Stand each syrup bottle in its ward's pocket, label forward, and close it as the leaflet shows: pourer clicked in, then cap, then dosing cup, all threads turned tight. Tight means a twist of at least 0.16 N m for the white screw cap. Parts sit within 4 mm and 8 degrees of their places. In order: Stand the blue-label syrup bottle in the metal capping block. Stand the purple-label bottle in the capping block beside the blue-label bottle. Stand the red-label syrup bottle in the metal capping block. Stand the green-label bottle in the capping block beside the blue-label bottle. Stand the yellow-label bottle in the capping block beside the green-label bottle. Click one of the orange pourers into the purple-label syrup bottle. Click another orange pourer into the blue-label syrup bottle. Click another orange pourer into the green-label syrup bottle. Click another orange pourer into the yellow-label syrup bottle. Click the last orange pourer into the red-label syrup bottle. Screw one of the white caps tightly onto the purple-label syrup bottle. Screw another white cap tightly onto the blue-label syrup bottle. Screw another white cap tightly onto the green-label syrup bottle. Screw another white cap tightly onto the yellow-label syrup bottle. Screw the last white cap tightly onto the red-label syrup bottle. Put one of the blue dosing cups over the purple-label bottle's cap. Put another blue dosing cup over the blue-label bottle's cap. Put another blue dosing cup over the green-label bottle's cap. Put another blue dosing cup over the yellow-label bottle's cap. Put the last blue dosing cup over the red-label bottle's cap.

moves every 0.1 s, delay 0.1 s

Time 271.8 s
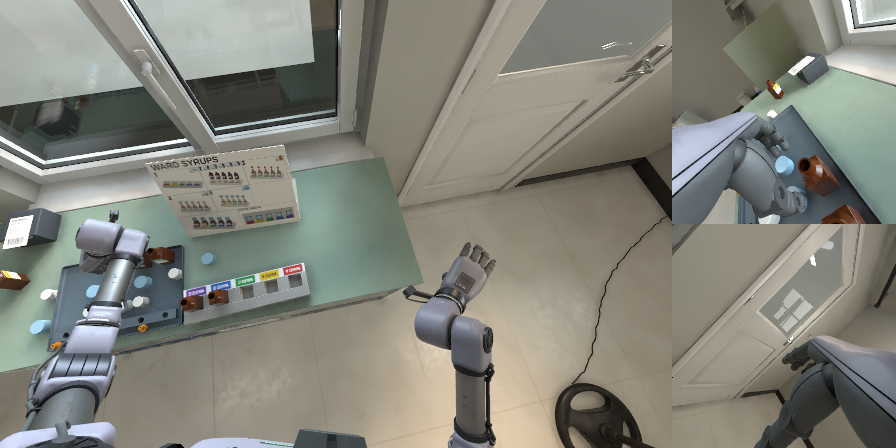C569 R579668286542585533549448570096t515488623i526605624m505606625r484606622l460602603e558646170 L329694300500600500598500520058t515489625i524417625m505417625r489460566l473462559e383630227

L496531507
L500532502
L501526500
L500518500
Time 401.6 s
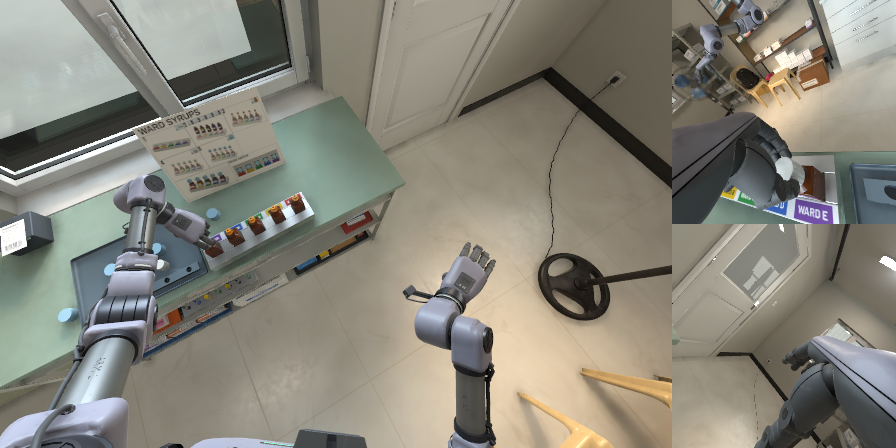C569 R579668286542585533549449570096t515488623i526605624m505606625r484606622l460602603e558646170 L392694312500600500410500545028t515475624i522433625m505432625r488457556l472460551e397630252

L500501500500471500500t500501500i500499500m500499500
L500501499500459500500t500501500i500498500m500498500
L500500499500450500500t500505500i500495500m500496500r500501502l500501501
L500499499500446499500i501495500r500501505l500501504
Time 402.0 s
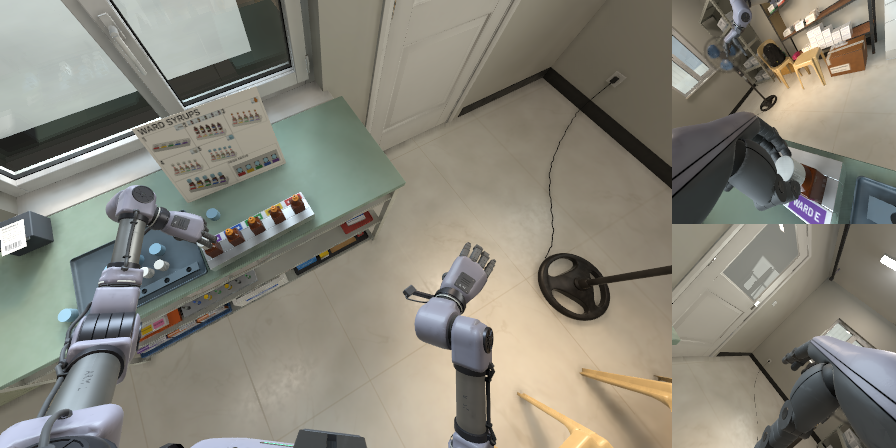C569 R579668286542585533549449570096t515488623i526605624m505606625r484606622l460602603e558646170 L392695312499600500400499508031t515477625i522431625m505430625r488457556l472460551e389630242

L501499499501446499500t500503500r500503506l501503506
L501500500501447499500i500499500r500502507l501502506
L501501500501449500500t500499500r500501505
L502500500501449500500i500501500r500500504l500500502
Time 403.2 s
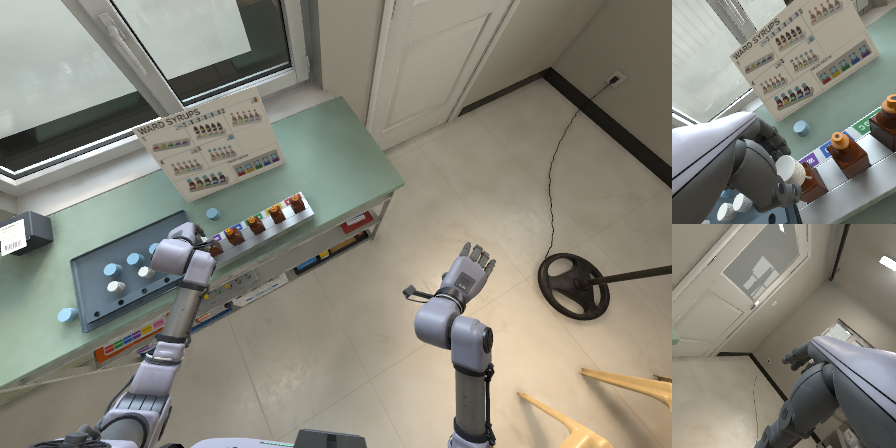C569 R579667286542585533549448570096t515488623i526605624m505606625r484606622l460602603e557646170 L392695312501600500560499420038t515480625i523427625m505427625r489460566l473463559e407646210

L500500501499445501500
L500500501499445501500
L500499501499446501500
L500499500498446501500
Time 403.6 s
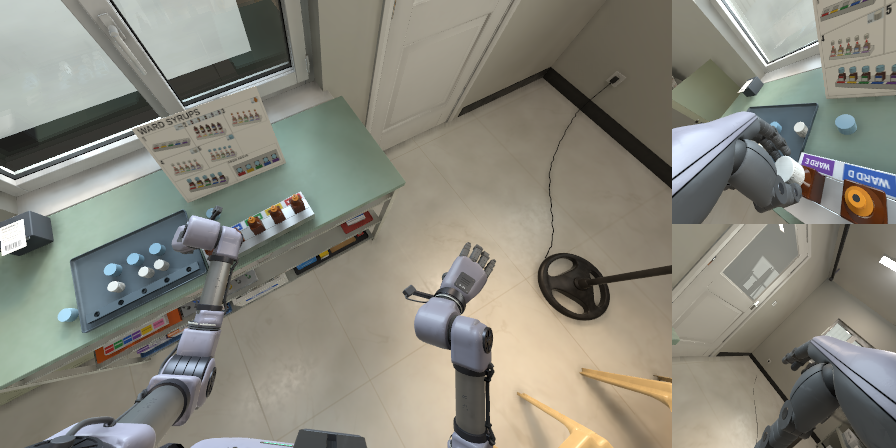C569 R579667286542585533549448570096t515488623i526605624m505606625r484606622l460602603e557646170 L392695312501600501599499488038t515480625i523427625m505427625r489460566l473463559e423650227

L500499500498448501500
L500499500499463501500
L500499500499485501500
hold
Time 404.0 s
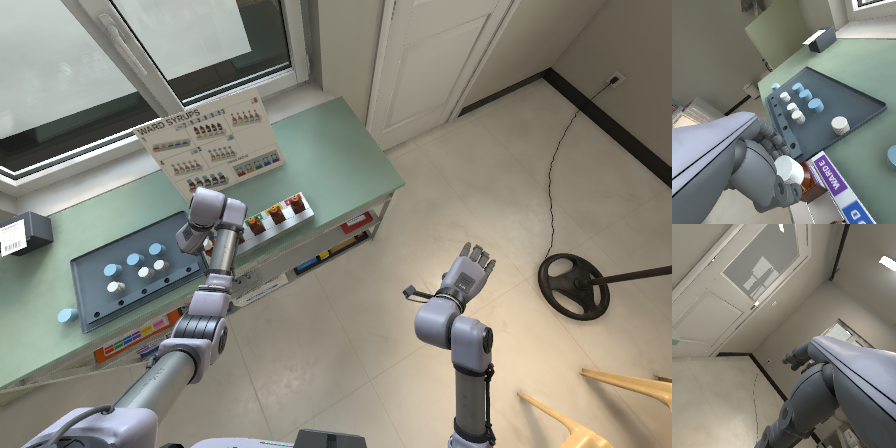C569 R579667286542585533549448570096t515488623i526605624m505606625r484606622l460602603e557646170 L392695312500600501585499553038t515480625i523427625m505427625r489460566l473463559e427645244

L500499500
Lt500499500m500501500
L500500500500501500500t500495500i500504500m500505500
L500500500500504500500
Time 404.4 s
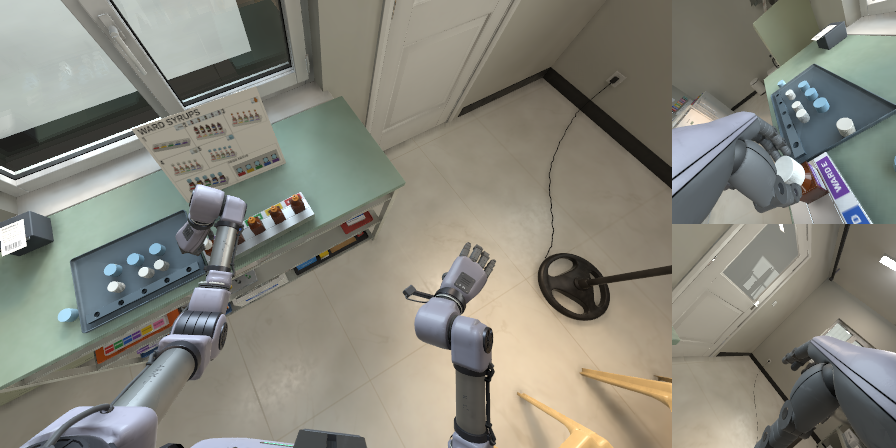C569 R579668286542585533549449570096t515488623i526605624m505606625r484606622l460602603e558646170 L392694312500600500583500556038t515479625i523427625m505427625r489460566l473463559e427645246

L500500500500509500500t499495500i500504500m500505500
L500500500500514500500t499495500i500504500m500505500
L501501500500528500500t499500500i500504500m500500499
L501501500500544499500t500497499i500501500m500502499
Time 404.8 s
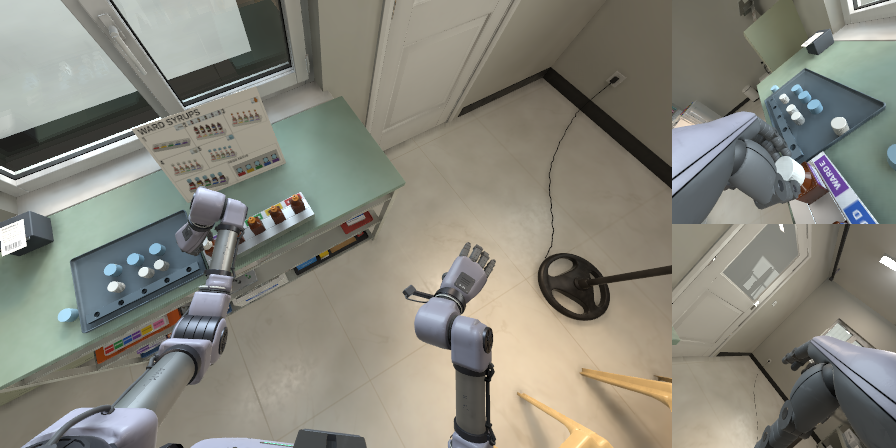C569 R579668286542585533549449570096t515488623i526605624m505606625r484606622l460602603e558646170 L392694312500600500589500545029t515475625i522431625m505431626r489460566l473463559e427646243

L501501499500553500500t501490497i500503499m500505498r500500499l500500499
L500501498500556500500t501483496i500506499m500508498r500500497l500500497
L501501499501556500500t501482495i499508498m500509497
L500500499501555500500r500500497
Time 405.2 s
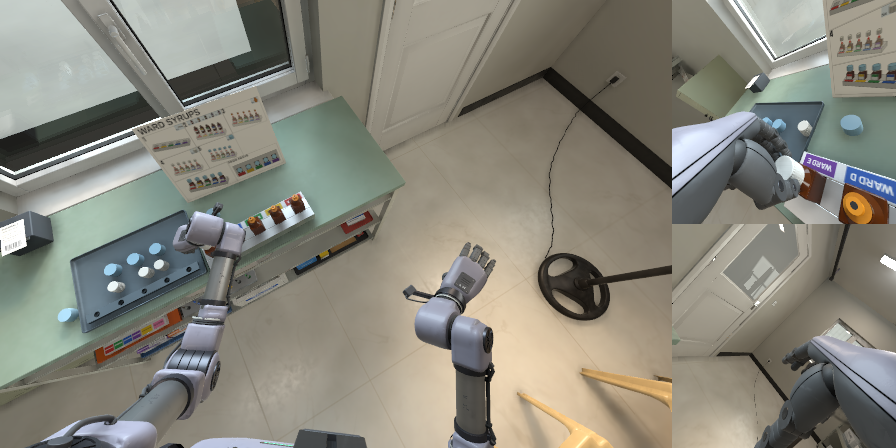C569 R579668286542585532549449570096t515488623i526605624m505606625r484606622l460602603e558646170 L392695312500600499597500475027t516474624i522432625m505432625r489460565l473462558e422650224

L500500499501555499500m500509497r500500497l500500498
L500500499501556499500l500500498
L499500499501556499500r500500497l500500498
L499500499500555499500r500499497l500499498
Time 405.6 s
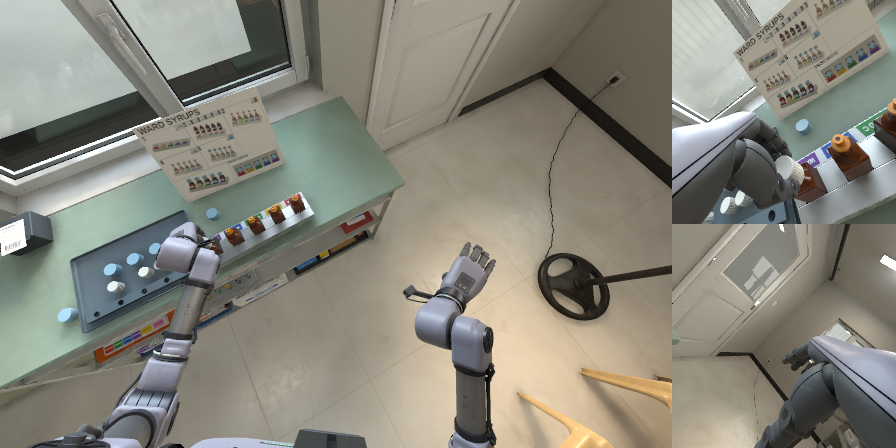C569 R579668286542585533549449570096t515488623i526605624m505606625r484606622l460602603e558646170 L392695312499600499548500412026t516473624i522432625m505432625r489460561l473462555e405645209

L499500500500555499500
L499500500500552499500t500483495r500499497l500499498
L499501500500551498500
L499501500499550498500
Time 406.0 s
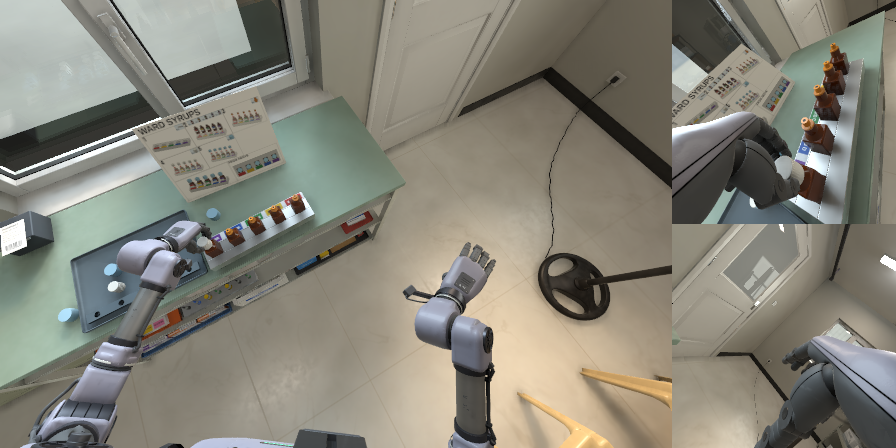C569 R579668286542585533549449570096t515488623i526605624m505606625r484606622l460602603e558646170 L392695312498600499472499404026t516473624i522432625m505432625r488459558l473462553e384632209

L498500500500551499500r500499499l500499499
L499500500500554499500
L500500500499555499500
L500500501499555499500
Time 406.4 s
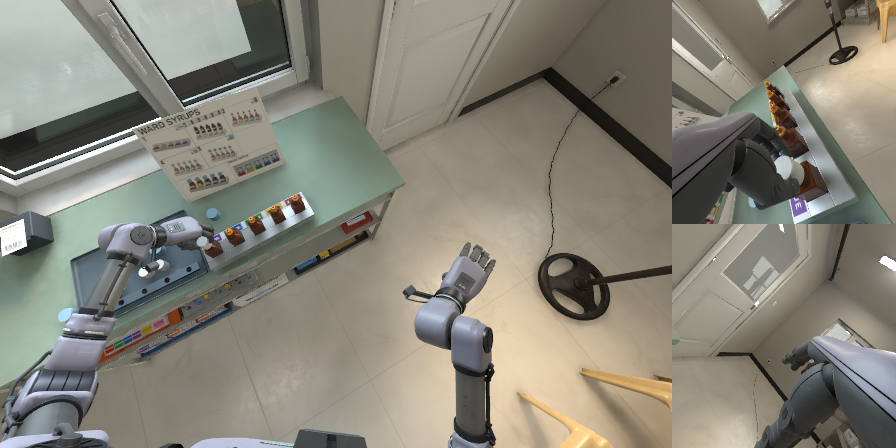C569 R579668286542585533549448570096t515488623i526605624m505606625r484606622l460602603e557646170 L392695311498600501414499450026t516473624i522432625m505432625r488458556l472461552e380627224

L500500501499556499500
L500500501498556500500
L502500500498546500500
L503499500498525500500
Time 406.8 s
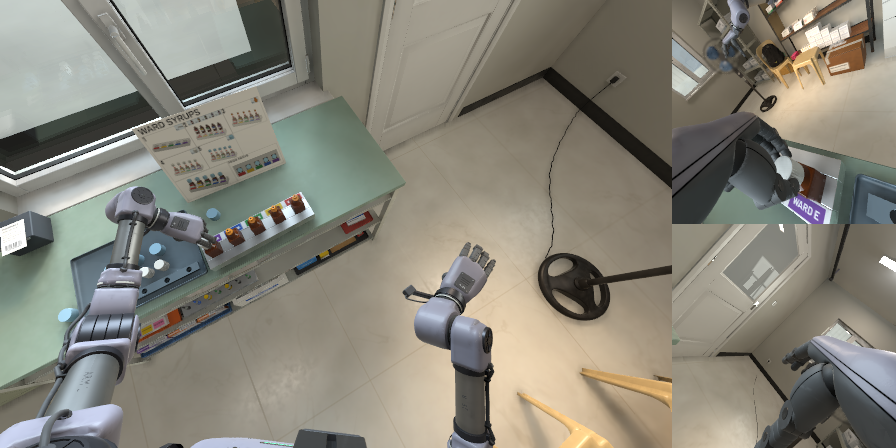C569 R579668286542585533549448570096t515488623i526605624m505606625r484606622l460602603e557646170 L391695312500600501404499528026t516473624i522432625m505432625r488458556l472460551e393630247

hold
Lt499486497i500506499r500499500l500499499
Lt499489498i500505499m500507498
hold
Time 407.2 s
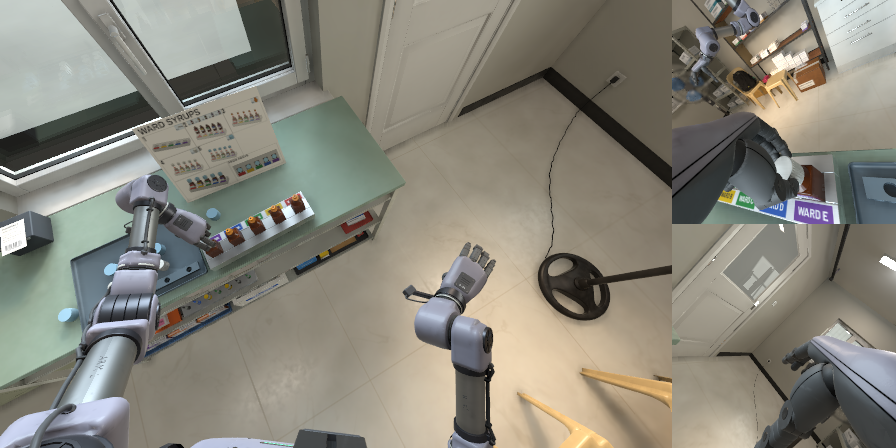C569 R579668286542585533549449570096t515488623i526605624m505606625r484606622l460602603e557646170 L392695311500600500412500548026t515473624i522432625m505432625r488457556l472460551e398630253

Lt500491498i500504499m500506498
L500500500500498500500t500496499i500501499m500502499
L500500500500497500500t501500500i500499500m500500499
L499501500500496500500m500499500
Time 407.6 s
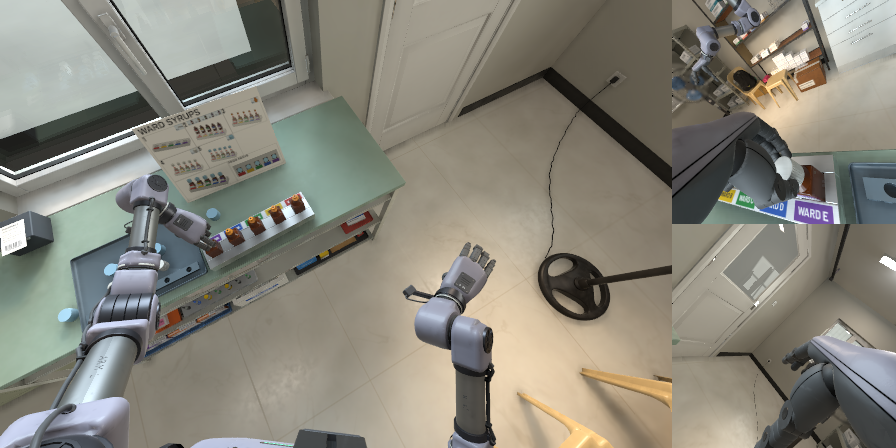C569 R579668286542585533549449570096t515488623i526605624m505606625r484606622l460602603e558646170 L392695312500600500412500547028t515474624i522432625m505431626r488457556l472460551e398630253

L499500500500495500500t500501500i500499500
L500500500500485500500i500499500m500499500
L501501500500473500500t500503500i500497500m500497500
L500501499500460500500t500504500i500496500m500496500
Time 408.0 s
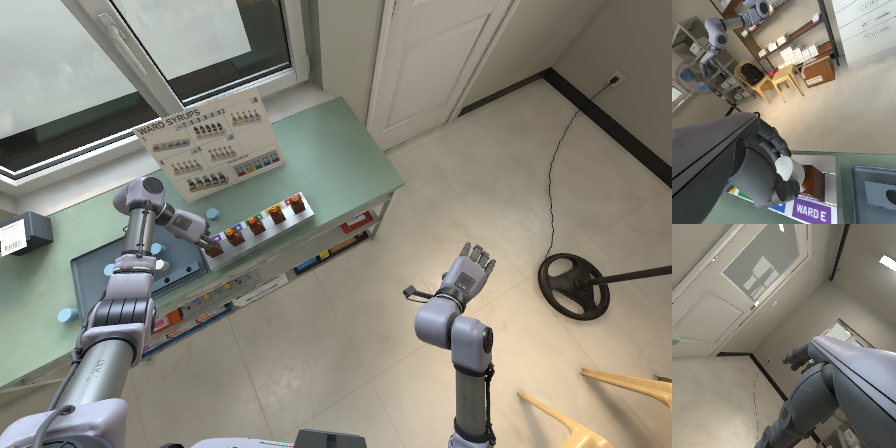C569 R579667286542585533549448570096t515488623i526605624m505606625r484606622l460602603e558646170 L392695312499600500407500536031t515476625i523430625m505430626r488457556l472460551e395631250

L500500499501451499500m500497500
L500500499501447499500i500499500m500499500r500502503l500502503
L501500499501447499500r500501505l501503505
L501500500501448499500r500501505l501502506
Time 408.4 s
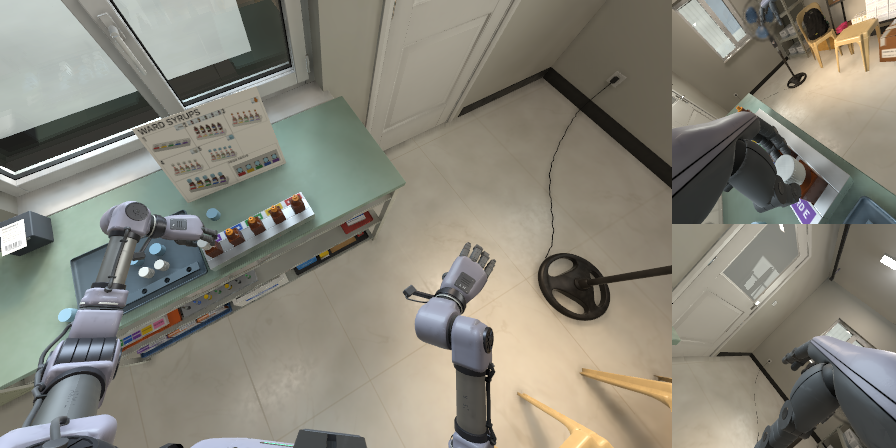C569 R579668286542585533549449570096t515488623i526605624m505606625r484606622l460602603e558646170 L392695312499600499404499471038t515479625i523427625m505426625r488457556l472460551e383629231

L501500500501448500500r500501506l500501505
L501500500501448500500l500500504
L503499500502449500500r500501504
L502499501502448500500
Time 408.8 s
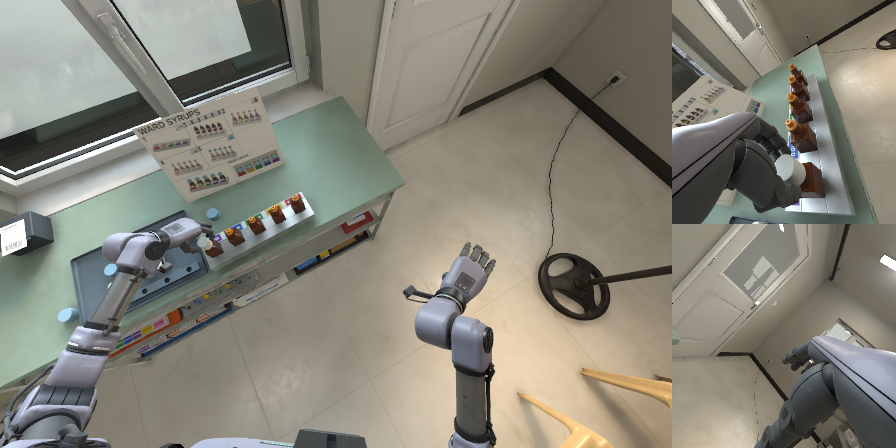C569 R579668286542585533549449570096t515488623i526605624m505606625r484606622l460602603e558646170 L392695311500600498451498413038t515480625i523427625m505426625r489459564l473462558e380629213

L501500501501447501500
L501500501501446501500
L501500501501445501500
L500500501500446501500
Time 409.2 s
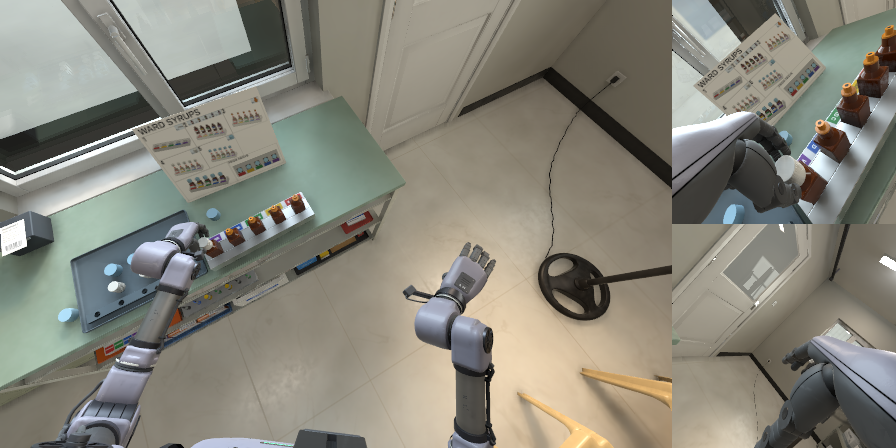C569 R579668286542585533549448570096t515488623i526605624m505606625r484606622l460602603e557646170 L392695312501600499525499403038t515480625i523427625m505426625r489459566l473462559e396641207

L500500501500447502500
L500500501500447502500
L501500501499447501500
L500500501499446501500
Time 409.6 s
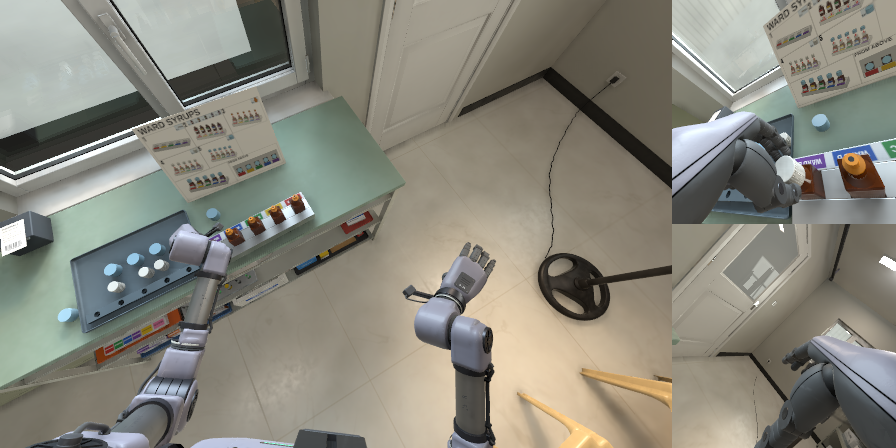C569 R579667286542585533549448570096t515488623i526605624m505606625r484606622l460602603e557646170 L392695312501600501586499449038t515480625i523427625m505426625r489459566l473462559e417649217

L500499501499446501500
L500499501499446501500
L500499501498447501500
L500499500498461501500
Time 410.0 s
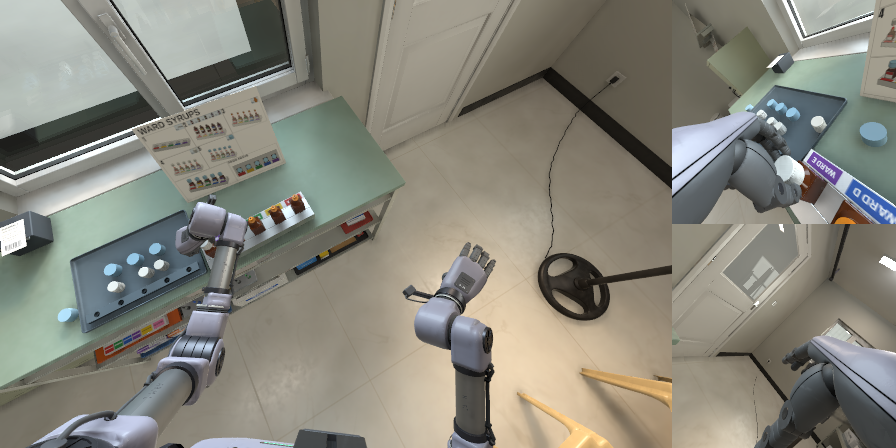C569 R579668286542585533549448570096t515488623i526605624m505606625r484606622l460602603e557646170 L392695312501600501597499524038t515480625i523427625m505426625r489459566l473462559e426648236

L500499500499483501500
hold
L500500499
Lt500499500m500501500
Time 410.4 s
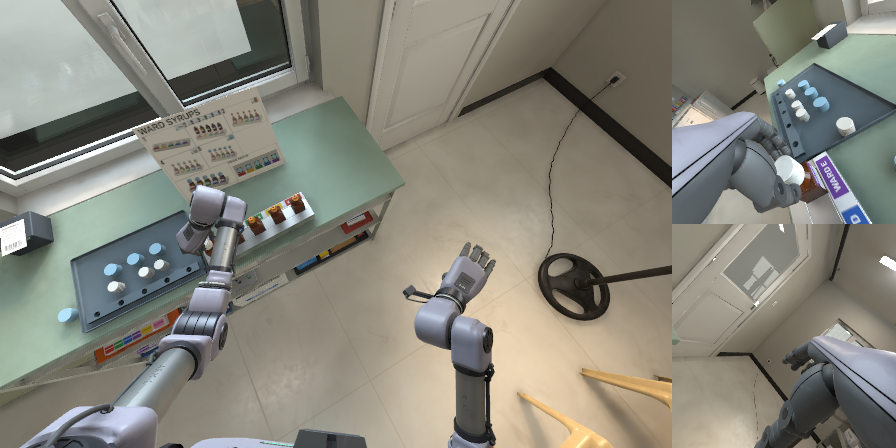C569 R579668286542585533549449570096t515488623i526605624m505606625r484606622l460602603e558646170 L392695312500600500583500556038t515480625i523427625m505426625r489459566l473462559e427645246

L499500500500502500500t500495500i500504500m500505500
L500500500500504500500t500492500i499507500m500508500
L500500500500508500500t500495500i499510500m500505500
L501500500500513500500t500500499i500505500
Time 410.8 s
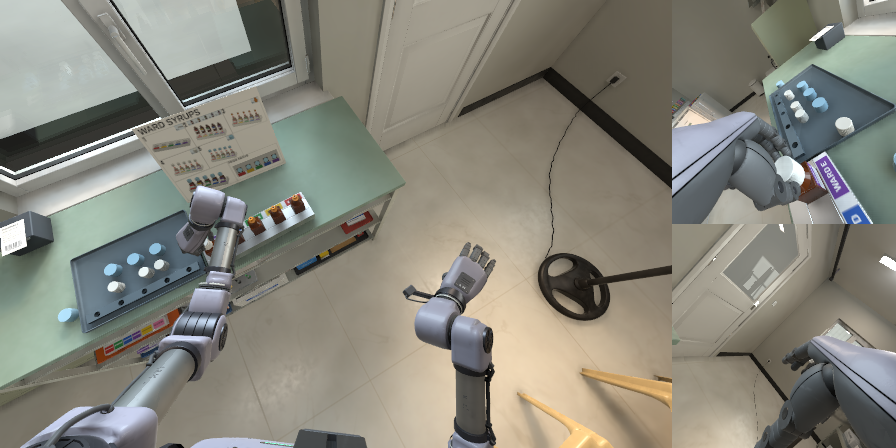C569 R579668286542585533549449570096t515488623i526605624m505606625r484606622l460602603e558646170 L392695312500600500584500554031t515476625i523430625m505430626r489459566l473462559e427645245

L501501500500527499500t500493498i500502499m500503498
L501501500500543499500t501484496i500504498m500506497r500500498l500500498
L500501499500552500500t501477494i499507498m500509497r500500497
L500500499500555501500t501478494i499510498m500510497l500500497
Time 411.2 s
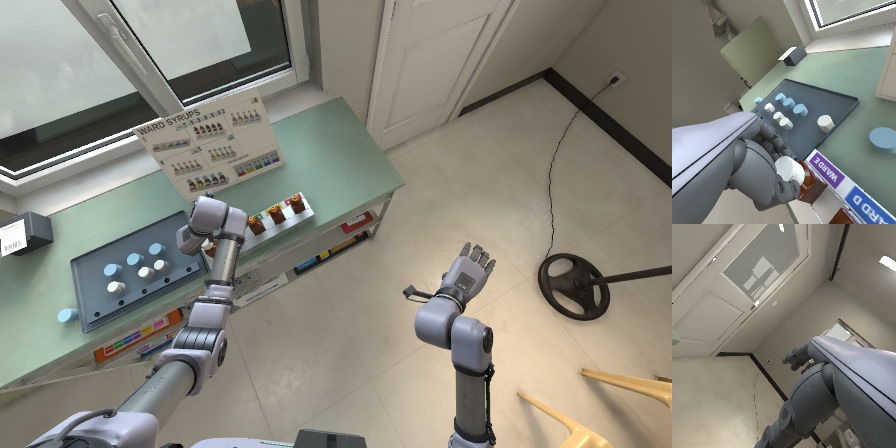C569 R579668286542585533549449570096t515488623i526605624m505606625r484606622l460602603e558646170 L392695312501600500598499518028t516475624i522432625m505432625r489459565l473462559e426648235

L500500499501556500500i499511497m500511496r500500497
L500500499501556499500t501480494r500500497l500500498
L500500499501554499500l500500498
L500500499501555500500i499510497r500499497l500500498
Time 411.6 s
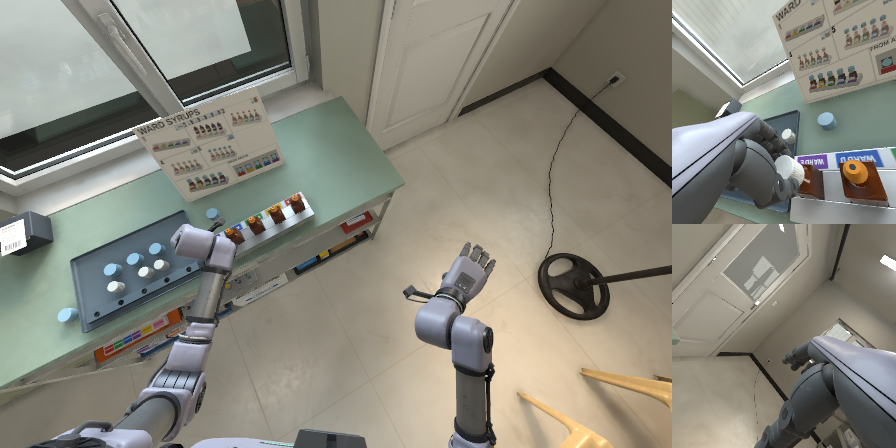C569 R579668286542585532549449570096t515488623i526605624m505606625r484606622l460602603e558646170 L392695312500600499581499442026t515473624i522433625m505432625r489459561l473462556e416649216

L500500499501556499500
L500500500501555499500r500499497l500499498
L499500500501554499500
L499500499500553499500
